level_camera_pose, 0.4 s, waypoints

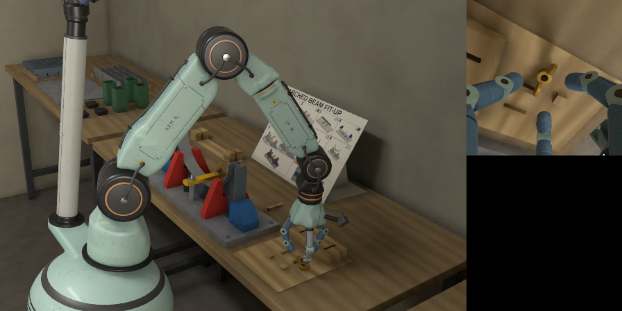R 211 786 1209, 0 100 1, -85 0 -53, 52, tips 0 -34 146, 29 17 146, -29 17 146. Base. Camera 1706, 1 40 92, 100 -4 0
R553697552500600501415500447052t500500500i500500500m500500500 B500500500

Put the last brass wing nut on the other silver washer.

R553697552500600501414500449052i501500500 B499500500
